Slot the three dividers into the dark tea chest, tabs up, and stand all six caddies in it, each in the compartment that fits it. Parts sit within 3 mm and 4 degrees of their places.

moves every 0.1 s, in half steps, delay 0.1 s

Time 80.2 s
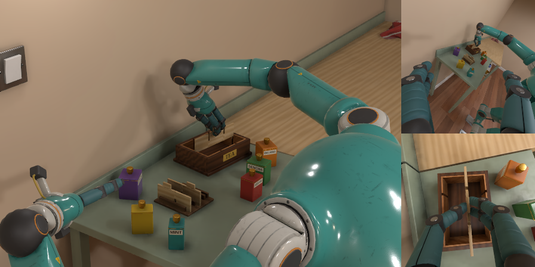C524 R509703698540586533571494430000t500492645i512508646m488508646e553644647 L445653513519528594592462493126t500575645i512426647m488426647e471695427

hold
hold
R500510500
R500524500t500529481
R500532500
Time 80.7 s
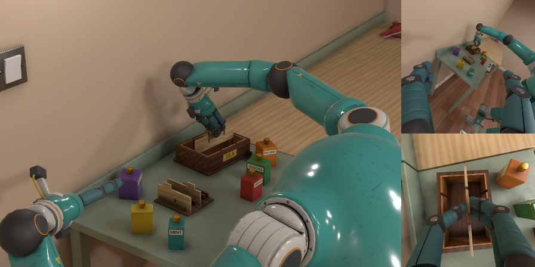C524 R509705699540586533571494430000t500492645i512508646m488508646e553645647 L445653513519528594592462493126t500575645i512426647m488426647e471695427

R500530500
R500524500
R500518500
R500510500
R500506500
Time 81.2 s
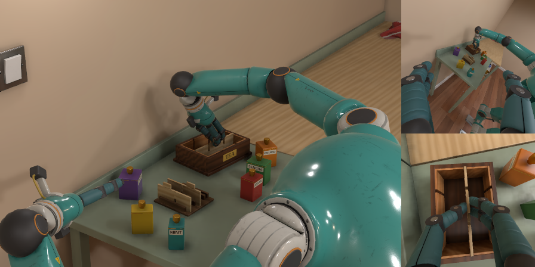C524 R509712699540586533571493430000t500492645i512508646m488508646e552649646 L445653513519528594592462493126t500575645i512426647m488426647e471695427

hold
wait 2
Rt500516492i500486493m500486493
Rt500500501i500499500m500499500
Rt500499500i500501500m500501500
Rt500498500i500503500m500503500
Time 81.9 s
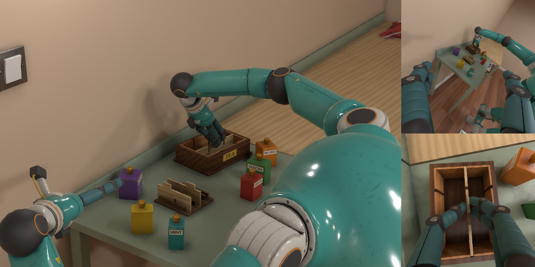C524 R509713698540586533571494430001t500491646i512509647m488509647e552649646 L445653513519528594592462493126t500575645i512426647m488426647e471695427

Rt500497499i500503499m500503499
Rt500495499i500505499m500505499
Rt500495500i500504500m500504500
Rt500497500
hold
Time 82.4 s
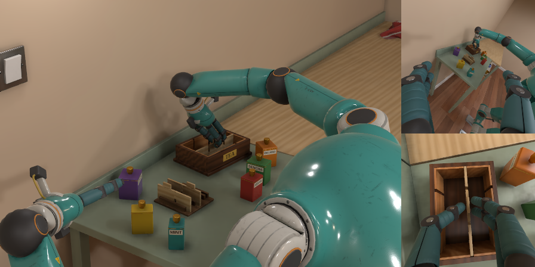C524 R509713699540586533571494430012t500485645i512514646m488514646e552649646 L445653513519528594592462493126t500575645i512426647m488426647e471695427

hold
R500480500t500497500i500503500m500503500
R499462498501502502500
R497458485502516509500
R493464468502530516500i500501500
R484474442501542522500
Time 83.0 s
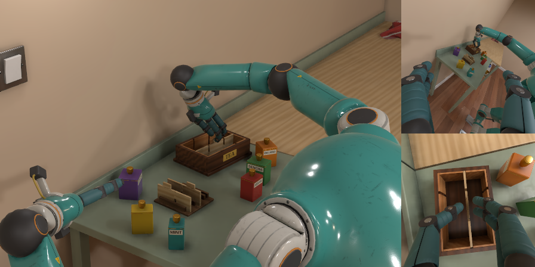C524 R509706697539587531568496426017t500482645i512517647m488517647e553646647 L445653513519528594592462493126t500575645i512426647m488426647e471695427

R479484418502552523500
R475490406501554522500
R475494402498554521500e515486504
R473496400497554520500e507490502
R473496400497554517500
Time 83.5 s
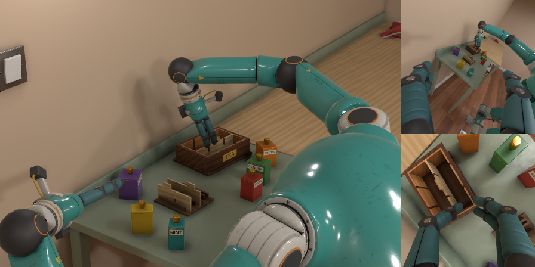C524 R503702675531594517527509404018t500482645i512517647m488517647e558642649 L445653513519528594592462493126t500575645i512426647m488426647e471695427

R473498400496554515500
R475500399495554514500
R475500399494556512500
R475502402493558510500
R478504417493556510500
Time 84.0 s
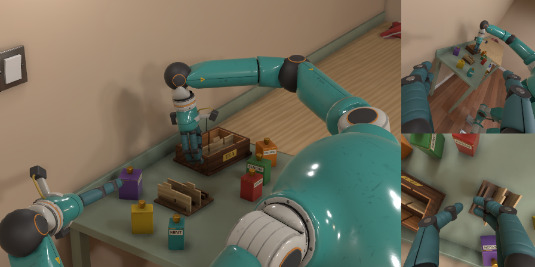C524 R496701647522598502475507403018t500482645i512517647m488517647e559642649 L445653513519528594592462493126t500575645i512426647m488426647e471695427

R483506433492550509500
R489504458492536506500
R494504482494524502500
R498504494
R499502498498504501500
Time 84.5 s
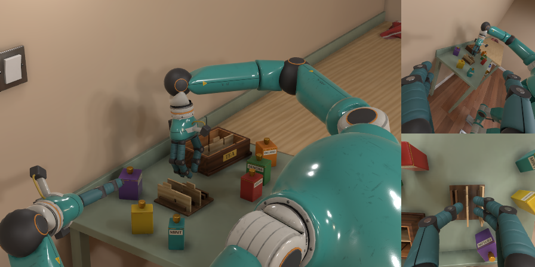C524 R492703631513599489439499421018t500482645i512517647m488517647e559644649 L445653513519528594592462493126t500575645i512426647m488426647e471695427

R500500500
hold
hold
R503514500503500498500
R506530501505500496500
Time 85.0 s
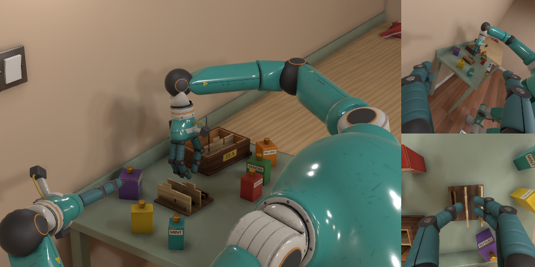C524 R492703631513599488438498422018t500482645i512517647m488517647e559644649 L445653513519528594592462493126t500575645i512426647m488426647e471695427

R504540502503500498500
R502544503502500499500
R501538502502500499500
R500526500
hold
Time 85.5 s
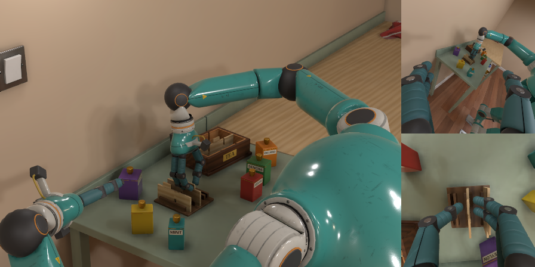C524 R493713631515598491438502422018t500482645i512517647m488517647e558648649 L445653513519528594592462493126t500575645i512426647m488426647e471695427

hold
R500500500t500504500i500496500m500496500
Ri500495500m500495500
Rt500504500i500495500m500495500
Rt500504500i500495500m500495500
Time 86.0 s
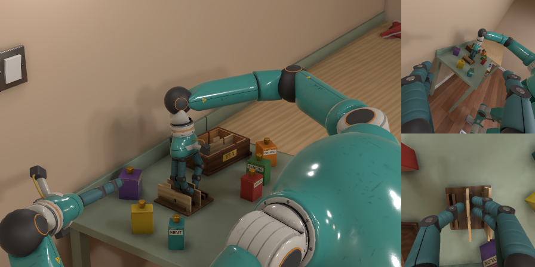C524 R493714631515599491438502422012t500485645i512514647m488514647e558649649 L445653513519528594592462493126t500575645i512426647m488426647e471695427

Rt500504500i500495500m500495500
Rt500504500i500495500m500495500
Rt500504500i500495500m500495500
Rt500499500i500495500m500494500
Rt500511495i500491496m500491496
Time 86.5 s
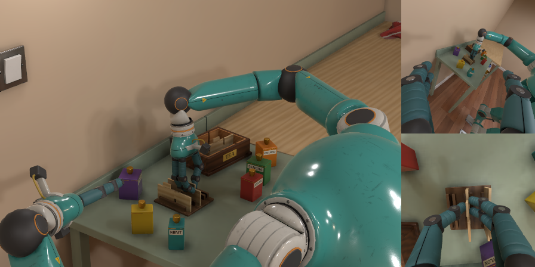C524 R493714631515599491438502422003t500489646i512508647m488509647e558649649 L445653513519528594592462493126t500575645i512426647m488426647e471695427

Rt500523487i500483491m500483491
Rt500533479i500477486m500477486
Rt500531480i500478487
Ri500477486m500476486
hold
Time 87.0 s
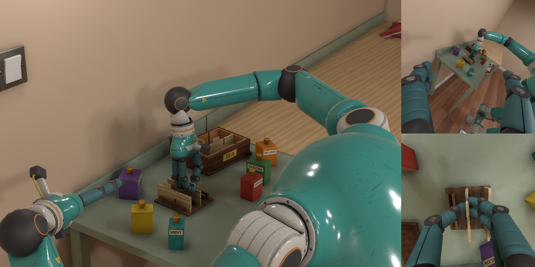C524 R493714631515599491438502422000t500491644i512506646m488507646e558649649 L445653513519528594592462493126t500575645i512426647m488426647e471695427

hold
R500482500
R500462500500498500500
R501456504500484500500
R504462512500466500500
R506472525500452500500
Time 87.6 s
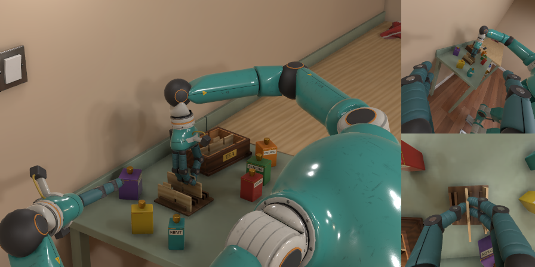C524 R493708632515599492442502419000t500491644i512506646m488507646e558646649 L445653513519528594592462493126t500575645i512426647m488426647e471695427

R507480537500444500500e506486501
R509484546500442500500e508484501
R512484550500440500500
R513486555500440500500
R513488558500440500500
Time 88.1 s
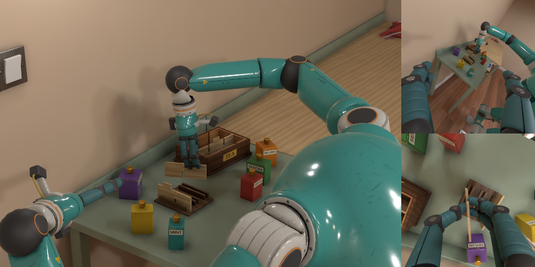C524 R495702642517598500490501401000t500491644i512507646m488507646e560642649 L445653513519528594592462493126t500575645i512426647m488426647e471694427

R514486559500438500500
R514488559500440500500
R515488561500440500500
R516488563500438500500
R516490563500440500500
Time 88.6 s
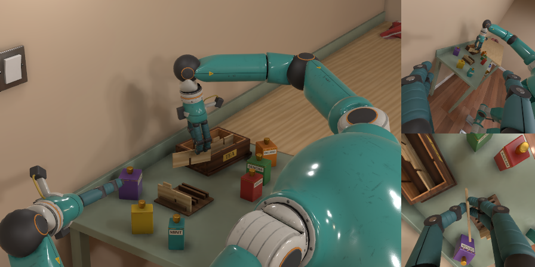C524 R499698659515598508546500411000t500491644i512507646m488507646e565641651 L445653513519528594592462493126t500575645i512426647m488426647e471695427

R515490564502440499500
R515490564502440499500
R516490563500440500500
R515490564500440500500
R515490564502440499500
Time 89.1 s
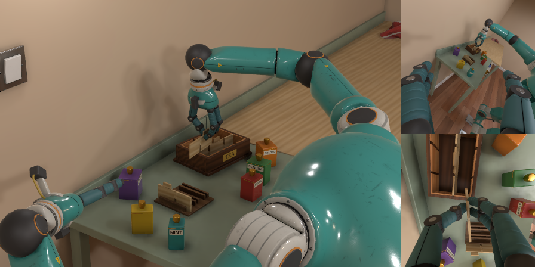C524 R503696677510598514587499450000t500491644i512507646m488507646e571640652 L445653513519528594592462493126t500575645i512426647m488426647e471695427

R515492561502438499500
R515492561502438499500
R515492561502440499500
R514494559502440499500
R514494556502440499500
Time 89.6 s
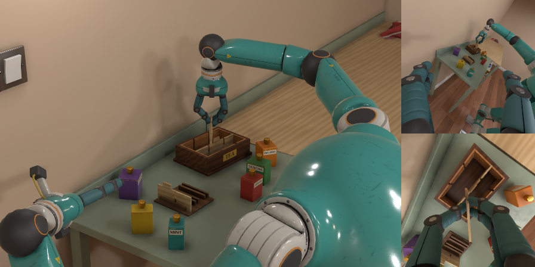C524 R507693694501598517600498506000t500491644i512507646m488507646e574640653 L445653513519528594592462493126t500575645i512426647m488426647e471694427

R512494553503440500500
R511496549503438500500
R511500542502440499500
R509510528503450498500
R505520516503462500500
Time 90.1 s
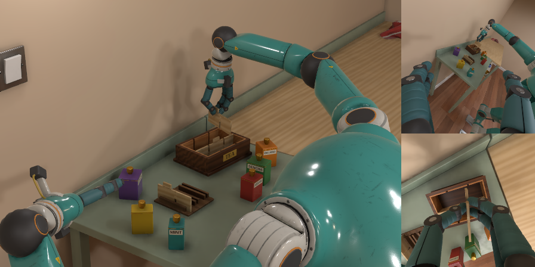C524 R510692708492598515581497559000t500491644i512507646m488507646e573641653 L445653513519528594592462493126t500575645i512426647m488426647e471694427

R500528507502478499500
R500528503
R500520500
hold
hold
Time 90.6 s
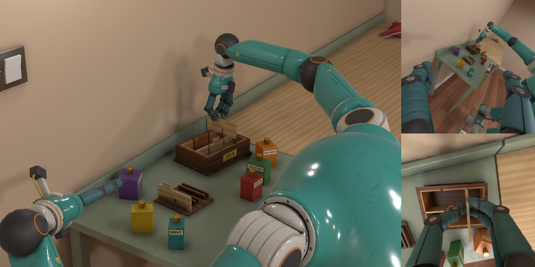C524 R510699710490598515568496573000t500491644i512507646m488507646e573644653 L445653513519528594592462493126t500575645i512426647m488426647e471694427

hold
hold
R498508501500500497500
R500516503501500494500
R500516500
R500512500499502498500
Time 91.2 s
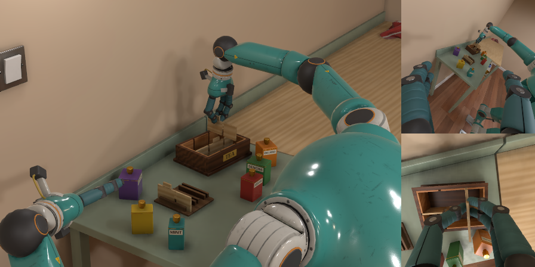C524 R510701711493599515568494573000t500491644i512507646m488507646e572645653 L445653513519528594592462493126t500575645i512426647m488426647e471694427

R501510502
R500510500t500529482i500476487m500475485
R500510500
R500508500
R500508500
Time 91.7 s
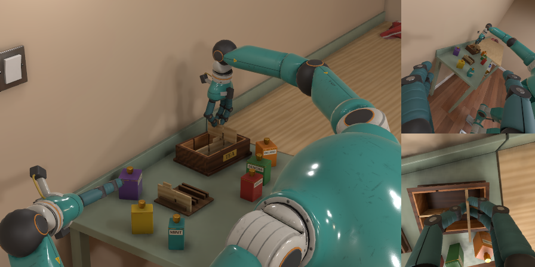C524 R510704711493599515569494572000t500491644i512507646m488507646e571646653 L445653513519528594592462493126t500575645i512426647m488426647e471694427

R499506498
hold
R500500500
hold
hold
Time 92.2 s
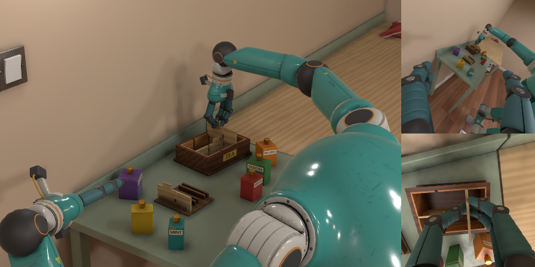C524 R510705711493599515569494572000t500491644i512507646m488507646e571647653 L445653513519528594592462493126t500575645i512426647m488426647e471694427

R500504500
R501510502
R501512502e500498500
R500512500
R500508500
R501508502
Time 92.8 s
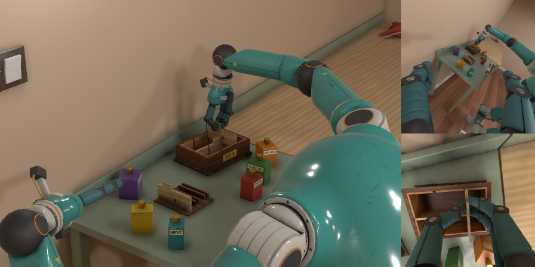C524 R510707711493599515569494572000t500491644i512507646m488507646e571647653 L445653513519528594592462493126t500575645i512426647m488426647e471695427

R500506500
R500504500
R500502500
hold
hold
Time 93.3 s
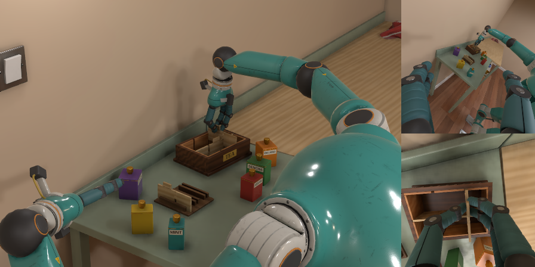C524 R511709711493599515569494572000t500491644i512507646m488507646e571647653 L445653513519528594592462493126t500575645i512426647m488426647e471695427

R500510500
R499518498
R499520498
R500518500
R500512500
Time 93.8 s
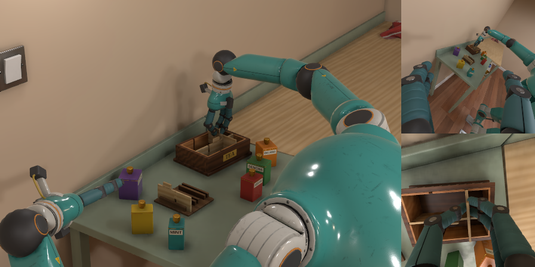C524 R510712711493599515569494572000t500491644i512507646m488507646e571649653 L445653513519528594592462493126t500575645i512426647m488426647e471695427

R500506500
R500504500
hold
hold
hold
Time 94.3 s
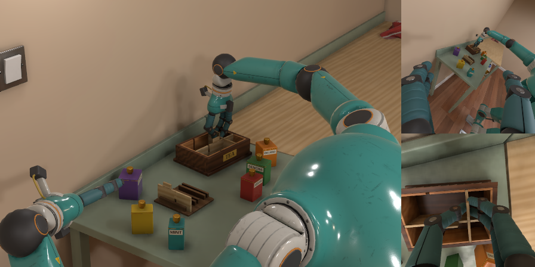C524 R511714711493599515569494572000t500491644i512507646m488507647e571650653 L445653513519528594592462493126t500575645i512426647m488426647e471695427

Rt500515492i500487494m500486493
Rt500501500i500499500m500499500
Rt500499500i500501500m500501500
Rt500498500i500503500m500503500
Rt500497499i500503499m500503499
Rt500497499i500503499m500503499
hold
Rt500499500i500504500m500504500
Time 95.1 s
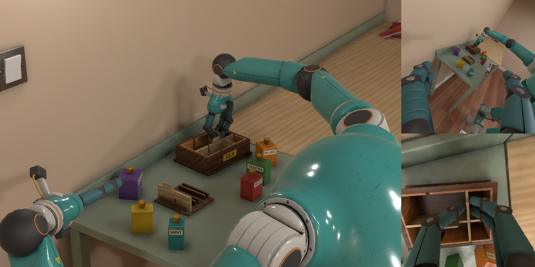C524 R510714711493599515569494572007t500487644i512511646m488511646e571650653 L445653513519528594592462493126t500575645i512426647m488426647e471695427

Rt500499501
hold
Rt500499501
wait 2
R500480500t500497500i500503500m500503500
R499458498
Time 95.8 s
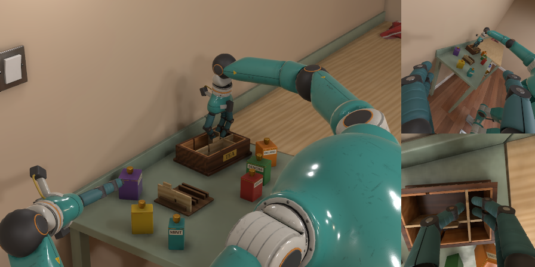C524 R511714711493599515569494572012t500485645i512514646m488514646e571650653 L445653513519528594592462493126t500575645i512426647m488426647e471695427

R499448496500512503500
R497452490498526504500
R491466477496542508500
R483484463494554509500
R479494451493560510500
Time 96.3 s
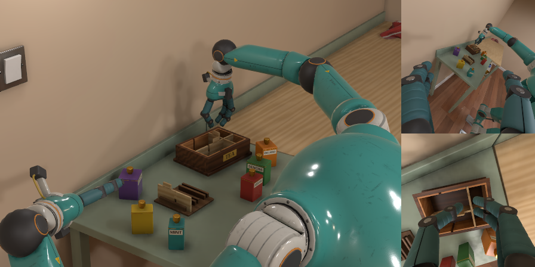C524 R509702708492599515582497558018t500482645i512517646m488517646e574644653 L445653513519528594592462493126t500575645i512426647m488426647e471695427

R477496445494562512500
R476498441494562512500
R475498439493562510500
R474498437491562512500
R471498434491562512500
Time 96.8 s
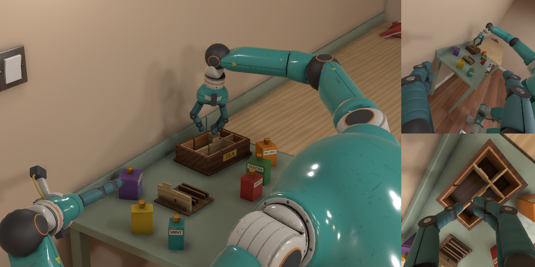C524 R503701693491598516600509503018t500482645i512517646m488517646e577643654 L445653513519528594592462493126t500575645i512426647m488426647e471695427

R472500431491562512500
R472500431491562512500e492490499
R470500433491564512500
R470500433491564512500
R472502431490562510500
